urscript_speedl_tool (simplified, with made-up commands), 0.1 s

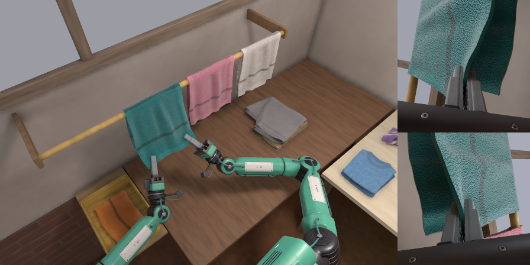R -87 903 745, -78 -53 33, 36 -81 -47, 4. L -215 906 644, -10 -53 84, -35 81 47, 3. Base. Camera 1258, -3 76 65, 100 4 0

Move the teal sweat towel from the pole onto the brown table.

right: speedl(in_tool([0.037, 0.057, -0.073, 0.54, 0.03, 0.29]), a=5)
right: rq_move(241)
left: speedl(in_tool([0.027, -0.057, -0.081, -0.57, 0.00, -0.26]), a=5)
left: rq_move(254)
set_base([0.000, 0.000, 0.00])
